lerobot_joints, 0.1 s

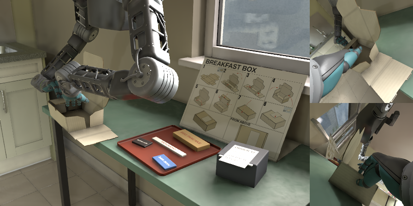R joints -29 46 -10 82 132 -98 -132, 155 -282 867, -13 81 -57, -11 55 82, 18, tips 15 30 125, 21 64 125, 1 62 125, -13 63 121. L joints 15 45 -71 126 50 -56 -39, 187 24 878, 1 -2 -100, 26 96 -1, 30, tips 55 -104 74, 26 -144 97, 5 -154 102, -18 -145 97. Torso joints 481. Base. Camera 507 1123 1330, -48 -81 -33, -86 51 0
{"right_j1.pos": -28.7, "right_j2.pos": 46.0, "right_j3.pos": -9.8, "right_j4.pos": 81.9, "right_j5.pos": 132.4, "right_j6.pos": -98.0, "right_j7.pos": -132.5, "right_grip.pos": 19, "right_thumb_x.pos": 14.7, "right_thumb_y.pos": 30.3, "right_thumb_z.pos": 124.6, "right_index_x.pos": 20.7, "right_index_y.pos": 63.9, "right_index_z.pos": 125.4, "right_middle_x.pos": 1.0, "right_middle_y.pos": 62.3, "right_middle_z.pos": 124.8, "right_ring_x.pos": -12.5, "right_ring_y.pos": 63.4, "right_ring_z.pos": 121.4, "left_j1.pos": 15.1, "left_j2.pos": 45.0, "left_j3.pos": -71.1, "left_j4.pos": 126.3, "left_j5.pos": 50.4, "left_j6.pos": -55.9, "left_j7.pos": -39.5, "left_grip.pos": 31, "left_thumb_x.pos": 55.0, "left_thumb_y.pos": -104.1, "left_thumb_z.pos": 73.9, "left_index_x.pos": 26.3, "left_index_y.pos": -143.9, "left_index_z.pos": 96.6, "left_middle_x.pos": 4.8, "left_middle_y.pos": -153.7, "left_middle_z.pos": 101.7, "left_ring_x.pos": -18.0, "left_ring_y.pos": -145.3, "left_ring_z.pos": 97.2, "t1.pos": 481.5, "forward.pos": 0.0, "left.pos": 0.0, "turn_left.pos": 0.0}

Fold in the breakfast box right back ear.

{"right_j1.pos": -28.7, "right_j2.pos": 45.5, "right_j3.pos": -10.2, "right_j4.pos": 81.5, "right_j5.pos": 131.3, "right_j6.pos": -96.1, "right_j7.pos": -132.1, "right_grip.pos": 3, "right_thumb_x.pos": 14.7, "right_thumb_y.pos": 30.3, "right_thumb_z.pos": 124.7, "right_index_x.pos": 20.7, "right_index_y.pos": 56.0, "right_index_z.pos": 123.4, "right_middle_x.pos": 5.0, "right_middle_y.pos": 40.2, "right_middle_z.pos": 115.8, "right_ring_x.pos": -12.4, "right_ring_y.pos": 63.6, "right_ring_z.pos": 121.5, "left_j1.pos": 22.9, "left_j2.pos": 39.0, "left_j3.pos": -70.7, "left_j4.pos": 117.2, "left_j5.pos": 61.7, "left_j6.pos": -59.7, "left_j7.pos": -49.5, "left_grip.pos": 31, "left_thumb_x.pos": 55.0, "left_thumb_y.pos": -104.1, "left_thumb_z.pos": 73.9, "left_index_x.pos": 27.1, "left_index_y.pos": -143.7, "left_index_z.pos": 95.9, "left_middle_x.pos": 4.1, "left_middle_y.pos": -153.6, "left_middle_z.pos": 101.5, "left_ring_x.pos": -18.4, "left_ring_y.pos": -145.1, "left_ring_z.pos": 97.1, "t1.pos": 480.4, "forward.pos": 0.0, "left.pos": 0.0, "turn_left.pos": 0.0}
